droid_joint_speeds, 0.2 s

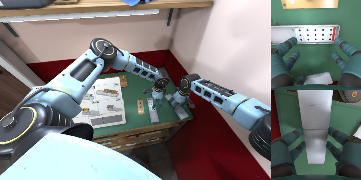R joints 84 2 -109 54 96 -71 -90, 545 -11 62, 0 0 -100, -79 61 0, 42, tips 18 -29 131, 19 29 131, -19 29 131, -19 -29 131. L joints 95 22 -125 81 -79 58 88, 510 120 47, 0 -1 -100, 83 55 0, 75, tips 19 46 129, 19 -46 129, -19 -46 129, -19 45 128. Torso joints 732. Base. Head 31 50. Camera 121 40 627, 54 33 -77, 52 -85 0

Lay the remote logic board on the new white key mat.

[0.00, 0.00, 0.00, 0.00, 0.00, 0.00, 0.00, 0.76, 0.000, 0.000, 0.000, 0.000, 0.000, 0.000, 0.000, 0.000, 0.000, 0.000, 0.000, 0.000, 0.09, 0.27, -0.02, 0.38, -0.18, -0.01, -1.03, 0.56, 0.000, -0.047, -0.050, 0.000, 0.049, -0.045, 0.000, 0.049, -0.044, 0.000, -0.048, -0.045, 0.000, 0.000, 0.000, 0.00, 0.00, 0.00]
